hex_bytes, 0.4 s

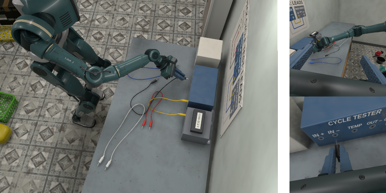R 179 1168 758, 75 63 -19, -24 -1 -97, 11. L -84 860 1140, 4 22 -98, -98 20 0, 110. Base. Camera 2043, -1 88 48, 100 1 0

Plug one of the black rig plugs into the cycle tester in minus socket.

87D80589E800800800FFF800800800800800800000800800800
